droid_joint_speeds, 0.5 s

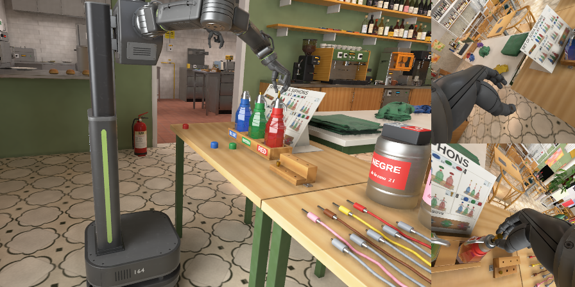R joints 100 69 -112 108 52 -66 80, 541 -375 1023, 0 0 -100, 86 -50 0, 6, tips 13 29 104, 21 49 105, 6 47 105, -8 36 47, -18 35 43. L joints 124 66 -110 98 102 -62 6, 543 299 1205, 0 -1 -100, -90 44 0, 44, tips 13 -11 104, 20 -68 106, 6 -67 105, -9 -34 56, -18 -33 50. Torso joints 791. Base. Camera -160 -1330 1123, 40 88 -28, 92 -40 5

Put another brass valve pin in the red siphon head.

[-0.05, -0.01, -0.01, -0.02, -0.04, 0.04, 0.03, 1.00, 0.000, 0.000, 0.000, 0.000, 0.000, 0.000, 0.000, 0.000, 0.000, 0.000, 0.000, 0.000, 0.000, 0.000, 0.000, 0.00, 0.00, 0.00, 0.00, 0.00, 0.00, 0.00, 0.45, 0.000, 0.000, 0.000, 0.000, 0.000, 0.000, 0.000, 0.000, 0.000, 0.000, 0.000, 0.000, 0.000, 0.000, 0.000, 0.000, 0.000, 0.000, 0.000]
